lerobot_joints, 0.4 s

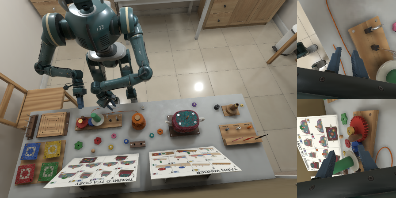R joints 16 42 -56 133 -16 -78 -32, 428 -150 132, 85 1 -52, -52 -16 -84, 50. L joints 64 14 -88 97 -129 101 134, 428 45 77, 21 25 -94, 79 -61 2, 24. Torso joints 446. Base. Camera 869 275 1052, -44 2 -90, 9 100 -2
{"right_j1.pos": 16.3, "right_j2.pos": 41.7, "right_j3.pos": -56.0, "right_j4.pos": 133.0, "right_j5.pos": -16.2, "right_j6.pos": -78.1, "right_j7.pos": -31.8, "right_grip.pos": 45, "left_j1.pos": 64.4, "left_j2.pos": 14.4, "left_j3.pos": -88.1, "left_j4.pos": 96.8, "left_j5.pos": -129.5, "left_j6.pos": 101.3, "left_j7.pos": 133.7, "left_grip.pos": 22, "t1.pos": 446.3, "forward.pos": 0.0, "left.pos": 0.0, "turn_left.pos": 0.0}

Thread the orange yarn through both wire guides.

{"right_j1.pos": 12.6, "right_j2.pos": 37.2, "right_j3.pos": -56.2, "right_j4.pos": 131.2, "right_j5.pos": -23.1, "right_j6.pos": -78.1, "right_j7.pos": -24.4, "right_grip.pos": 45, "left_j1.pos": 60.5, "left_j2.pos": 13.2, "left_j3.pos": -82.6, "left_j4.pos": 95.2, "left_j5.pos": -126.7, "left_j6.pos": 104.0, "left_j7.pos": 147.6, "left_grip.pos": 22, "t1.pos": 446.3, "forward.pos": 0.0, "left.pos": 0.1, "turn_left.pos": 0.0}
